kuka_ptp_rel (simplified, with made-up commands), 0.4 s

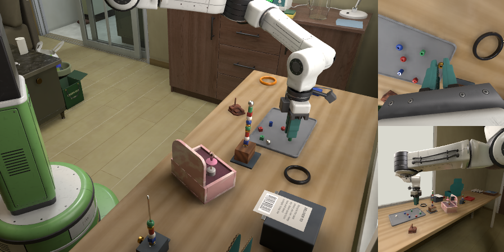R joints 13 84 104 68 -89 -74 124, 699 -439 830, 1 0 -100, -44 -90 0, 13. Torso joints 393. Base. Camera 60 -1052 1413, 36 75 -56, 90 -43 0

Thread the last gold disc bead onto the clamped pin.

PTP_REL {A1 5.17, A2 4.28, A3 -2.55, A4 6.61, A5 -1.77, A6 -3.68, A7 -11.01}
GRIP(9.8)
SET_torso({t1 -1.2})
